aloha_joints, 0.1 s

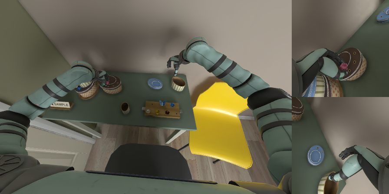R joints 65 44 -46 95 78 -85 55, 582 -114 172, 1 0 -100, 90 43 0, 60, tips 13 3 105, 18 75 105, 3 76 105. L joints 35 60 -29 112 66 -86 70, 517 284 107, 0 0 -100, -100 2 0, 17, tips 12 -24 104, 20 -55 105, 6 -54 105. Torso joints 256. Base. Head 4 51. Camera 127 6 569, 54 4 -84, 7 -100 -1
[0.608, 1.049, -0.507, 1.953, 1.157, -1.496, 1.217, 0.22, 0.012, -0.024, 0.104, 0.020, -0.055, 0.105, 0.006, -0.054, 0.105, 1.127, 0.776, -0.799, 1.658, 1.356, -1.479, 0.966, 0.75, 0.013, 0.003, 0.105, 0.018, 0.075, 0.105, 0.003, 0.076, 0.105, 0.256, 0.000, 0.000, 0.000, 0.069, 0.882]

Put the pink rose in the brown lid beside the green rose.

[0.608, 1.050, -0.507, 1.953, 1.156, -1.496, 1.217, 0.03, 0.013, -0.032, 0.102, 0.020, -0.052, 0.104, 0.005, -0.050, 0.104, 1.127, 0.776, -0.799, 1.659, 1.356, -1.479, 0.966, 0.75, 0.014, 0.003, 0.105, 0.017, 0.075, 0.105, 0.004, 0.075, 0.105, 0.256, 0.000, 0.000, 0.000, 0.069, 0.881]
